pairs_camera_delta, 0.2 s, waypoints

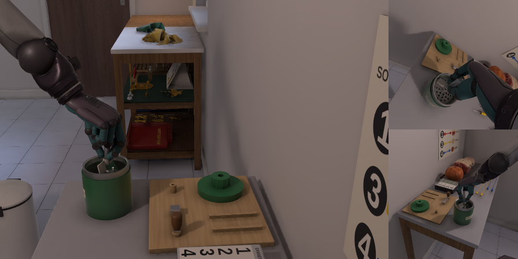R -187 48 905, 0 93 37, 99 5 -12, 4, tips 15 36 124, 24 55 126, 6 56 125, -10 43 56, -22 42 51. Camera 515, 0 -93 -37

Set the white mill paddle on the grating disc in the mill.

position x=+0 y=-1 z=+0 grip=-4 thumb thumb_x=+1 thumb_y=+6 thumb_z=-2 index index_x=-1 index_y=-4 index_z=-2 middle middle_x=+0 middle_y=-4 middle_z=-1 ring ring_x=+0 ring_y=+0 ring_z=+0 little little_x=+1 little_y=-1 little_z=+1
